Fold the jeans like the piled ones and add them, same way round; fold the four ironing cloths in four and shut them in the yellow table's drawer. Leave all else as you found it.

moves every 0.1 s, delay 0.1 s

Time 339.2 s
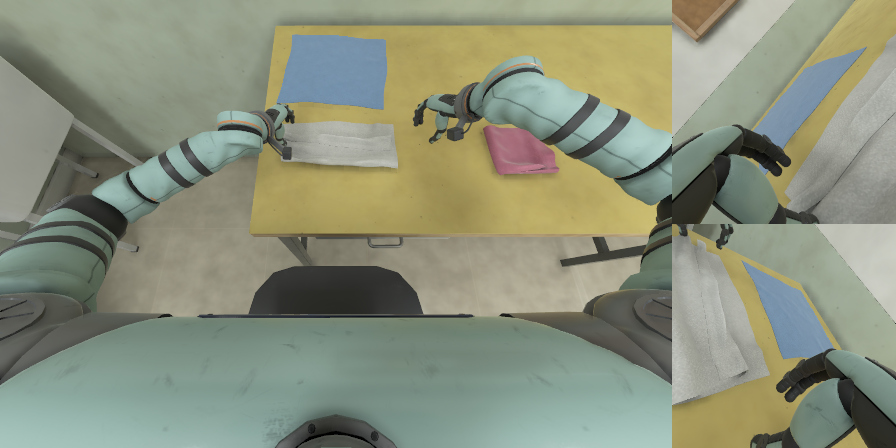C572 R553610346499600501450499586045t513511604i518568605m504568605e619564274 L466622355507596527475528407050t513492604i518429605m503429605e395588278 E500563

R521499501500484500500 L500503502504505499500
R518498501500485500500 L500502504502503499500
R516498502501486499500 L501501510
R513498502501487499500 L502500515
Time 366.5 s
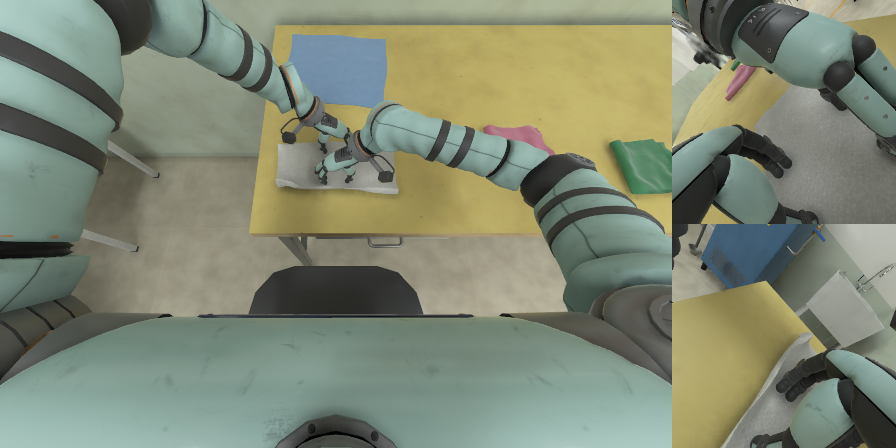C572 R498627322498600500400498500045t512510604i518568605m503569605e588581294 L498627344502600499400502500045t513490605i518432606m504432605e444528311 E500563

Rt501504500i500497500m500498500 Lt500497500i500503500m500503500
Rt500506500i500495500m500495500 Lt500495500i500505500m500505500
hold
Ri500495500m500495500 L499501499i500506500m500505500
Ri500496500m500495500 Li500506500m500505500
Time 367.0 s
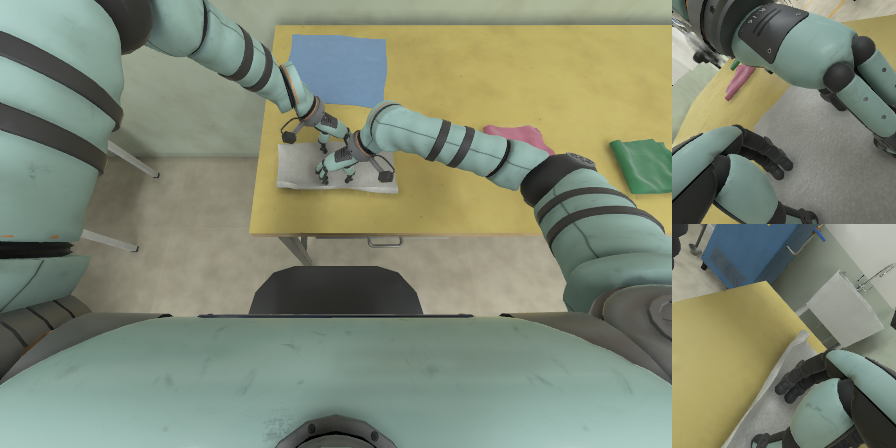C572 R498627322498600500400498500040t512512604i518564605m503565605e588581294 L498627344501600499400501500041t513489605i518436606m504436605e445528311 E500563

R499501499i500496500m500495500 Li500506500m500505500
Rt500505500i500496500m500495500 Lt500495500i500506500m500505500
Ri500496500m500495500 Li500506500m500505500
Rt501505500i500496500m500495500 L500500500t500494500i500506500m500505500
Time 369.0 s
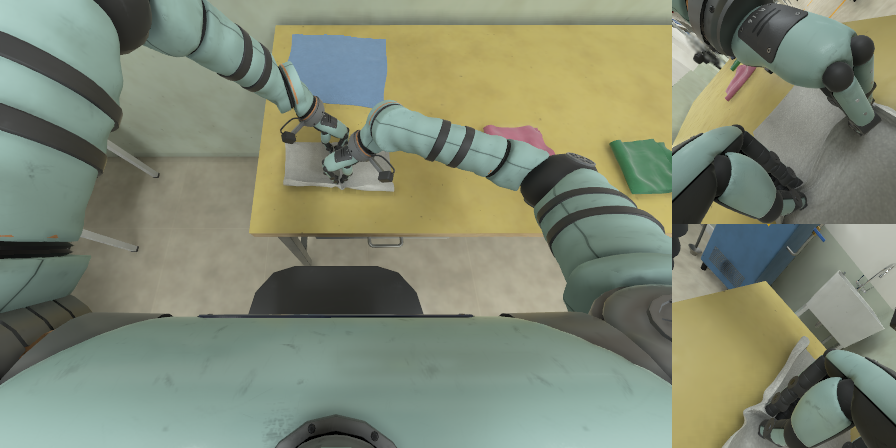C572 R498627322498600500400498500000t513526604i518537604m504539605e588581294 L498627344502600499400502500000t512471605i517461605m503462604e444528310 E500563

R500501499
Ri497480488
Rm501489494
Rt504533483i497479487
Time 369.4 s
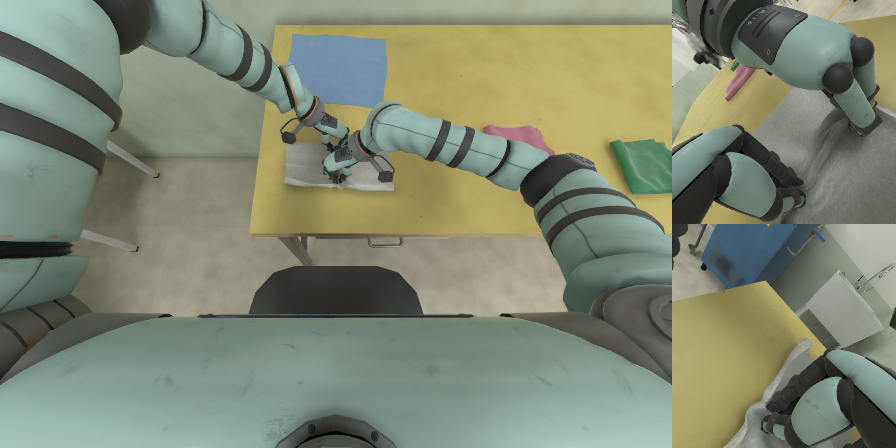C572 R498627322498600500400498500000t513528604i518538604m504539604e588581293 L498627344502600499400502500000t513470605i518461605m504462604e444528310 E500563

R500502498t505534483m501488494
Ri496479487 L500501499
hold
R500502499 L499501500
Rt505534482
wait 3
R500501499
hold
R500502499
hold
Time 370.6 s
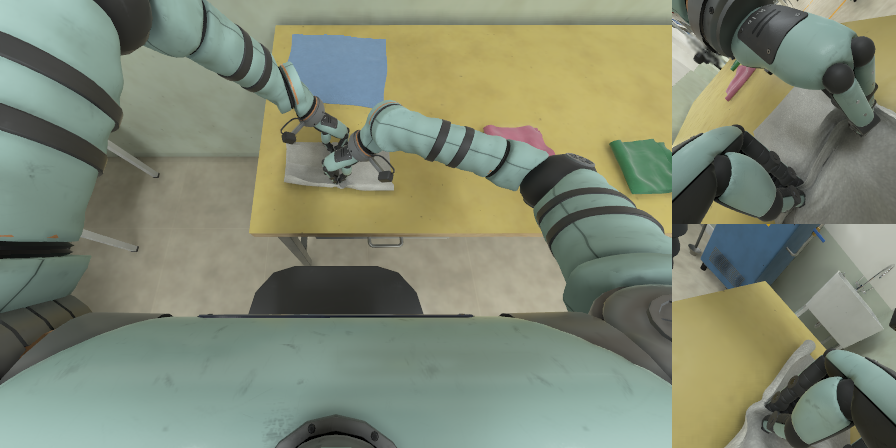C572 R498627322498600500400498500000t513529604i518538604m504538605e588581294 L498627344502600499400502500000t513470605i518461605m504462604e444528310 E500563

L499500500
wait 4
R501493498 L499492500
R501484498 L500483500501500500500e495491499
R500477498m501488492 L500476499e491487498
R500473498 L499473499e492485497
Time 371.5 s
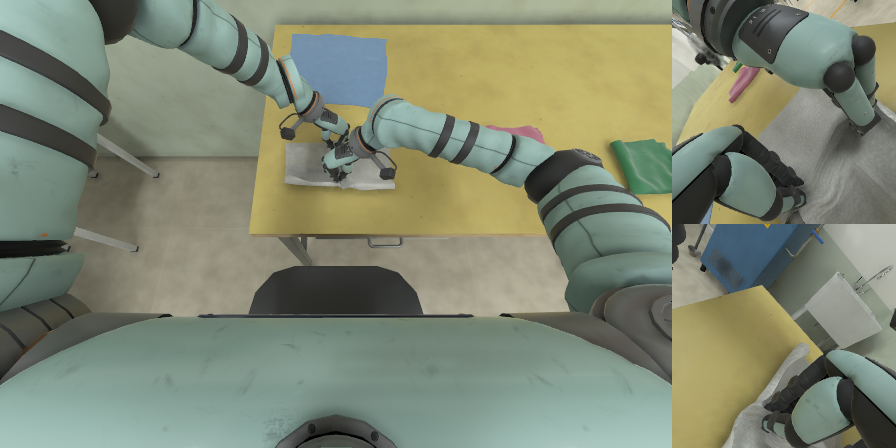C572 R498623321498600500400498500000t513529604i518538604m504538605e589579294 L498623344502600500400502500000t513470605i518461605m504462604e443526309 E500563

R499471498 L499471499
R500470498 L499470500
R500469498 L499469500e496480494
R499469498 L499468500e495481493
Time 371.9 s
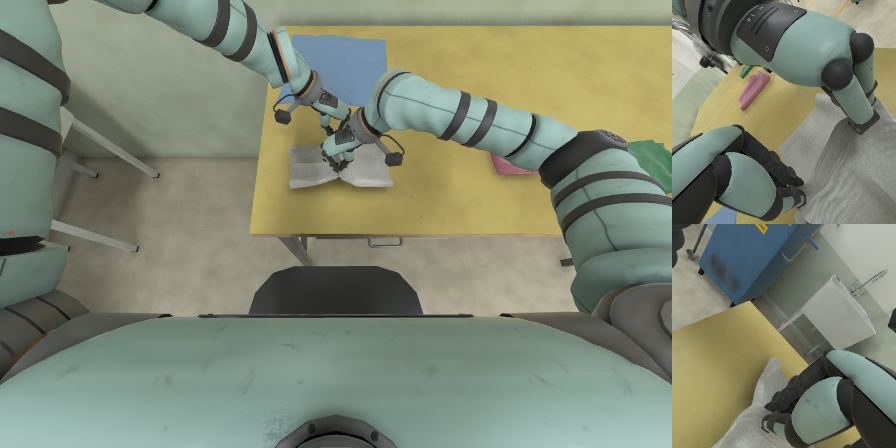C572 R498611321498600500400498500000t513529604i518538604m504538605e590572297 L498611344502600500400502500000t513470605i518460605m504462604e441517308 E500563

R499469499 L498468500
R499470499 L498469500
R498471498 L498470500e495486494
R498473498 L498472500e494488494
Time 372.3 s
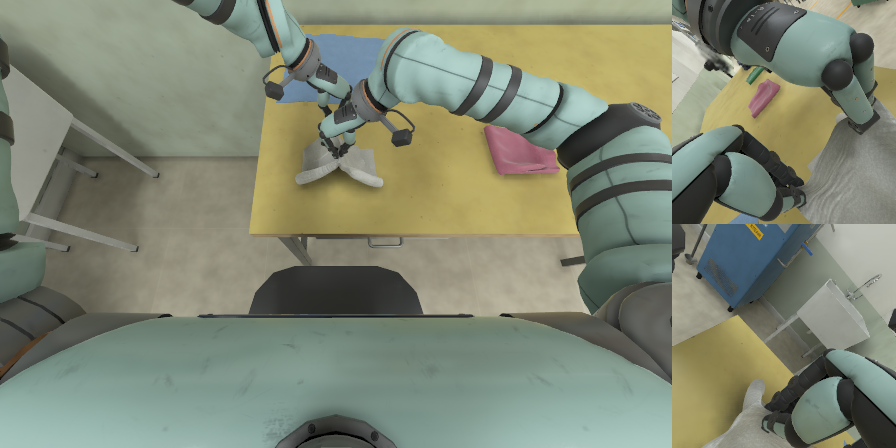C572 R498597321498600500400498500000t513529604i518538604m504538605e591564300 L498597344502600500400502500000t513470605i518460605m504462604e439507304 E500563

R498476498 L498475500e496490495
R498479498 L497479500e494493496
R499487499 L498486501e496497498
R500496498 L499495500e499502501
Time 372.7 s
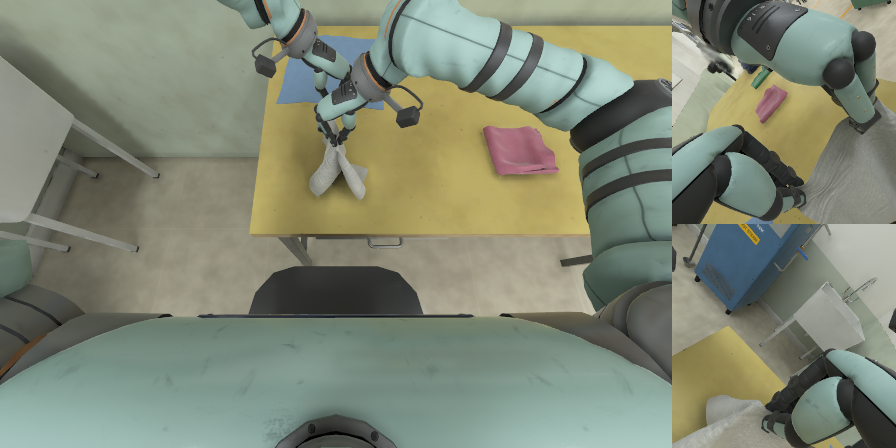C572 R497588321498600500400498500000t513529604i518538604m504538605e590557302 L497588344502600500400502500000t513470605i518460605m504462604e436502301 E500563

hold
hold
R499499498500501499500
R499499498
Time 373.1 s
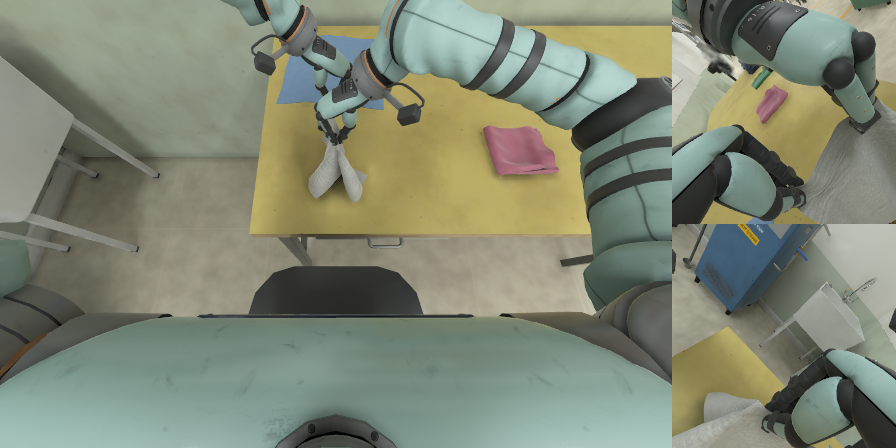C572 R497588321498600500400498500000t513529604i518538604m504538605e590556302 L497588344502600500400502500000t513470605i518460605m504462604e435502301 E500563

R500500498500500500500
hold
hold
hold
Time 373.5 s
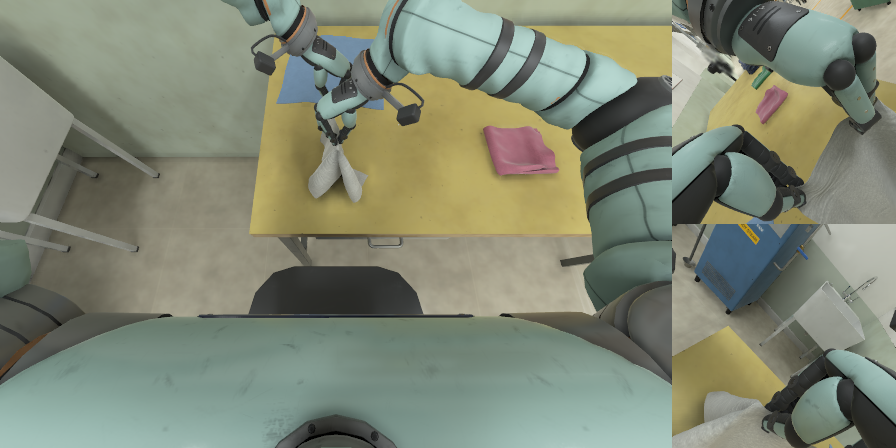C572 R497588321498600500400498500000t513529604i518538604m504538605e590556303 L497588344502600500400502500000t513470605i518460605m504462604e435502301 E500563

hold
R499499498
hold
hold
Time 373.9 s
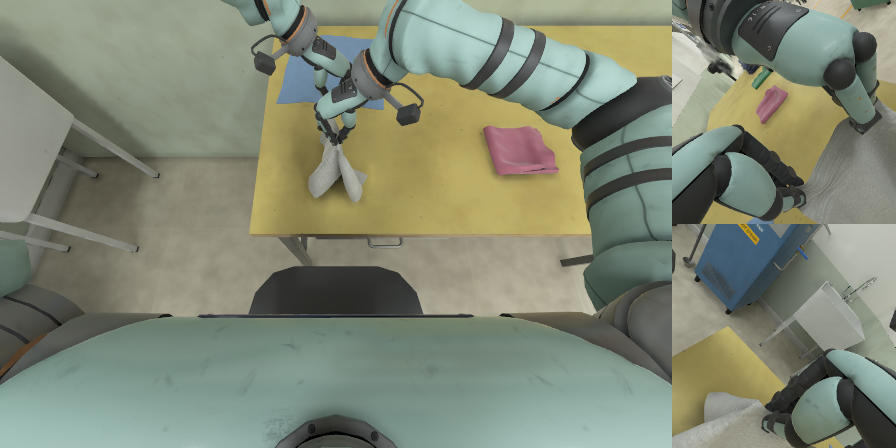C572 R497588321498600500400498500000t513529604i518538604m504538605e590556303 L497588344502600500400502500000t513470605i518460605m504462604e435502301 E500563

hold
hold
hold
hold
